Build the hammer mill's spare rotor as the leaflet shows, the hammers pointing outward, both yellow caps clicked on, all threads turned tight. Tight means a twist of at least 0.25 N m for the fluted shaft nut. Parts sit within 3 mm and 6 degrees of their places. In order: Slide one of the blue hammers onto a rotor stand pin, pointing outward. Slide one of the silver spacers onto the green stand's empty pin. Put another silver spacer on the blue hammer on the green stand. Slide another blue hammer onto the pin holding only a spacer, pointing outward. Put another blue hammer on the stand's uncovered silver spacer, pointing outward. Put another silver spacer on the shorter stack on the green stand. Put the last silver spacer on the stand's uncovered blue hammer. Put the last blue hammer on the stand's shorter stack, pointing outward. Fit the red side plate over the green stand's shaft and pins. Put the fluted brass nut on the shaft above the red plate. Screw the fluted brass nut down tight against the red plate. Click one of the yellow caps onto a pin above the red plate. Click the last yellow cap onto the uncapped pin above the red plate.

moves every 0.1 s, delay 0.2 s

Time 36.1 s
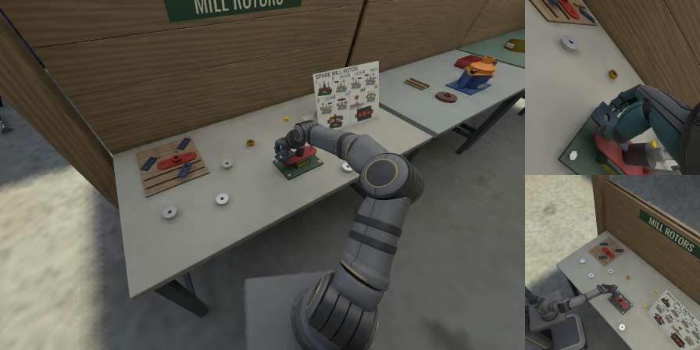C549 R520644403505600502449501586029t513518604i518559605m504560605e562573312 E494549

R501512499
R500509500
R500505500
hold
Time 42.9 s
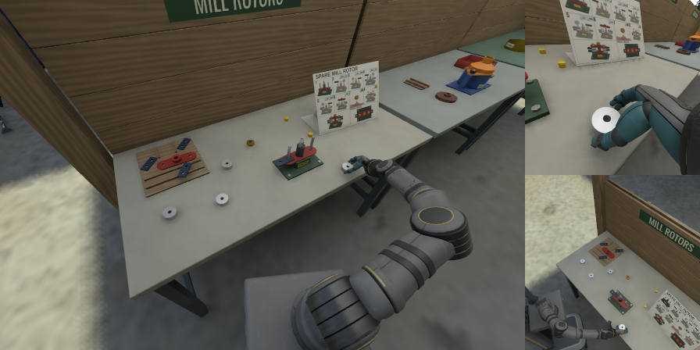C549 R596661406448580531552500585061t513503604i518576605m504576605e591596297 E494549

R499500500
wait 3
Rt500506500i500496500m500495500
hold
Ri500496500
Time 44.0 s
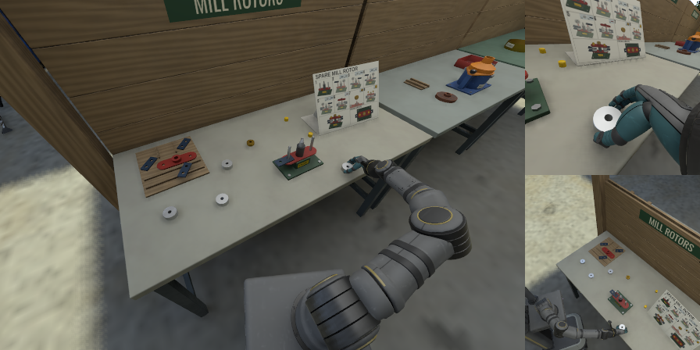C549 R596662406448580532552500585049t513509604i518571605m504570605e591596297 E494549

Ri500499500
Rt501513499i500493499m500495499
Rt502528495i500485498m500491498
Rt503537489i500478495m500487497
hold
Rt503535488i499476494m500485496
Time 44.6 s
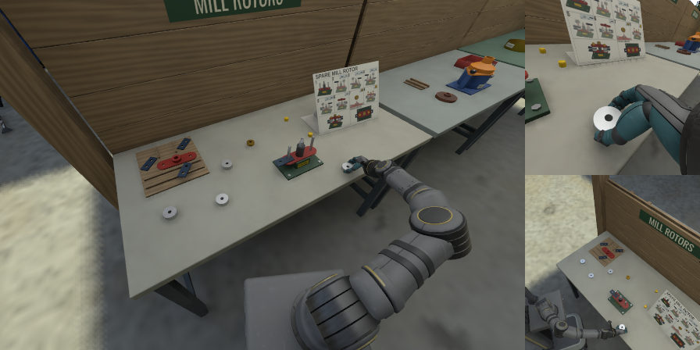C549 R596662406448580532552500585044t513511605i518567605m504568605e591596297 E494549

Rt502534489
hold
hold
hold
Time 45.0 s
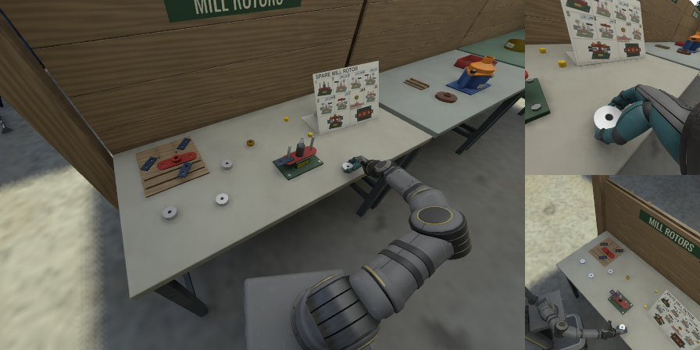C549 R596662406448580532552500585042t513513604i518567605m503568605e591596297 E494549

R500497500
R499493500
R498483501
R494474503
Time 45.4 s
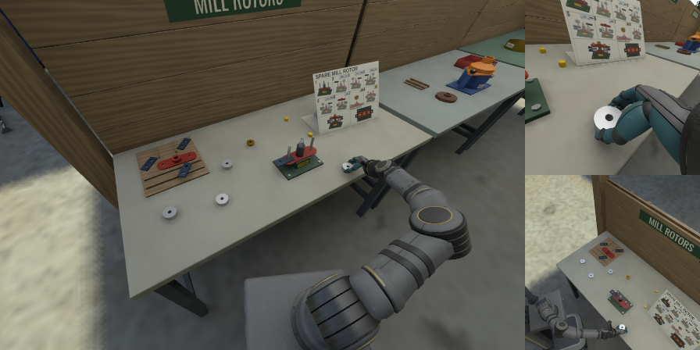C549 R596662406448580531552500585042t513513605i518567605m503568605e591596297 E494549

R485463508500499500500
R474456512500498500500
R460450518500496500500
R451449522500495500500
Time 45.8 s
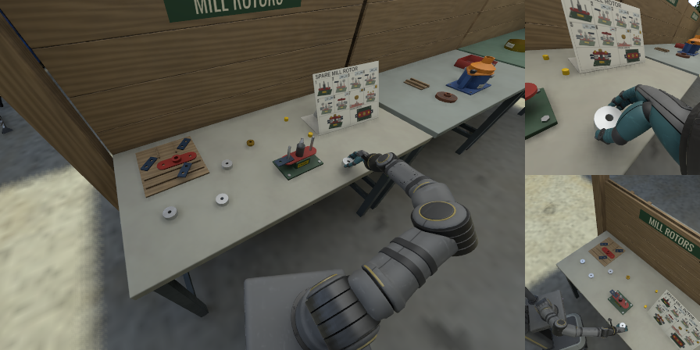C549 R593653407448580531552500586042t513513605i518567605m503568605e590591297 E494549

R443450525500494499500
R440454526500494499500
R440461525500495499500
R442470523500495500500
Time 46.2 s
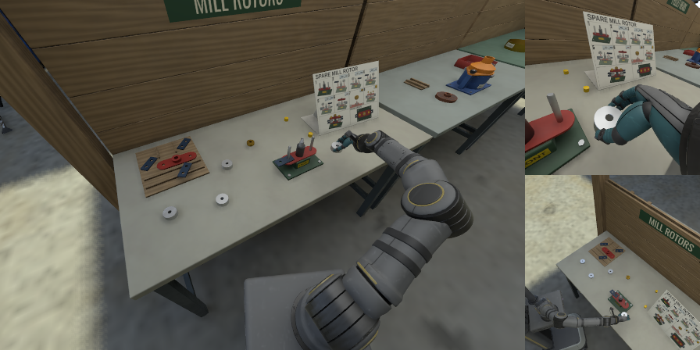C549 R576636415447580528547500588042t513513605i518567605m503568605e582581301 E494549

R453482519500496500500
R465492514501497500500
R481500508501498500500
R491503503
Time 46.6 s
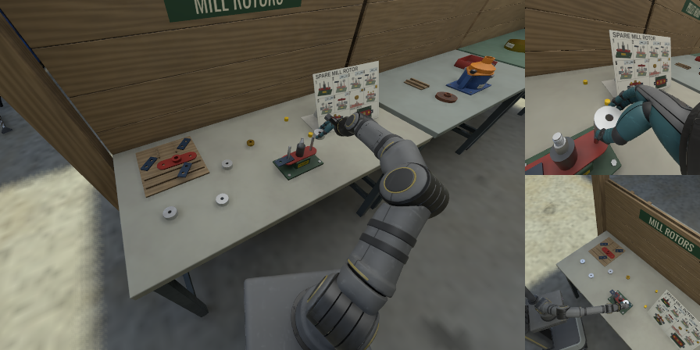C549 R558626422446580525542500591042t513513605i518567605m503568605e571576308 E494549

hold
hold
hold
hold
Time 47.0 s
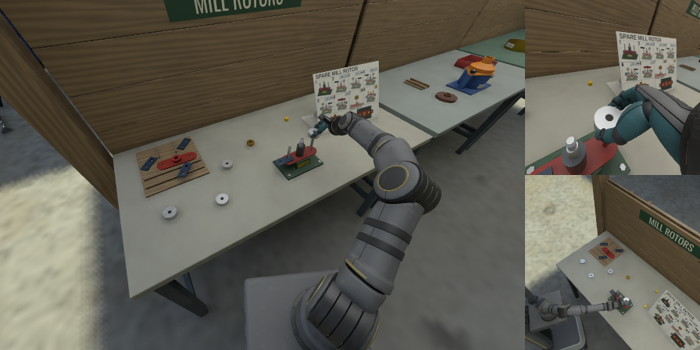C549 R554627423446580525541499591042t513513605i518567605m503568605e569576310 E494549

hold
hold
R501500500
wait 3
R500499499499500500500
R501500500t502535488m502486497
R501501500499500499500
R501503500499500499500
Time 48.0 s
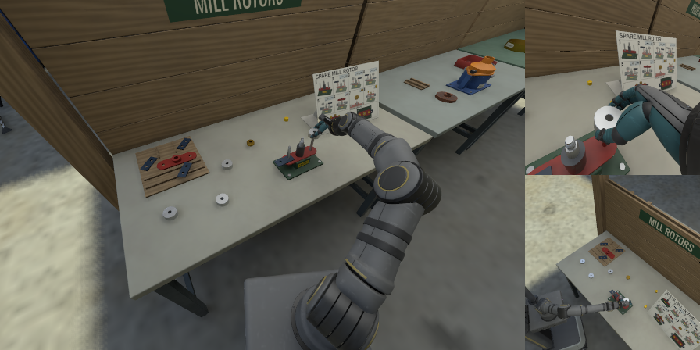C549 R554627423446580525541500591042t513513605i518567605m503568605e569576310 E494549

R501505500
R500505500
R500506500
R500505500
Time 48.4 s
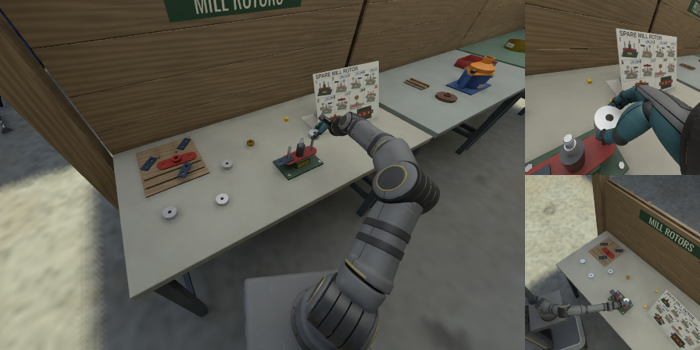C549 R555629423446581524541500591042t511513604i519567605m505568605e569577310 E494549

R500505500t505535489i498477494m500485497
R501505500
R500504500
hold
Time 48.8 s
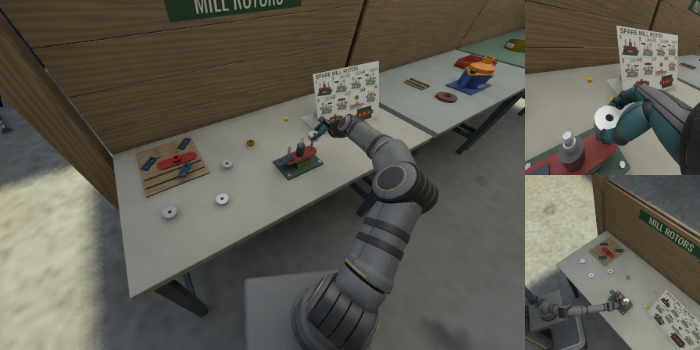C549 R555631423446581524541500591042t512513604i518567605m505568605e569577311 E494549

R500501499
hold
hold
hold
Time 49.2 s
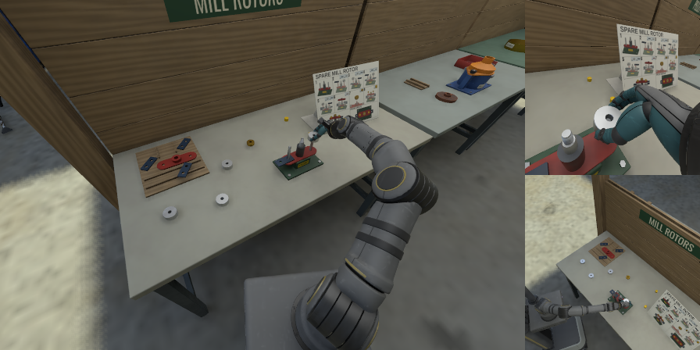C549 R555632423446581524541500591042t513512605i517567605m504568606e569578311 E494549

R500502500500500499500
R500506500499500499500
R500512500499500498500
R500518500498500498500
R500521499499500498500
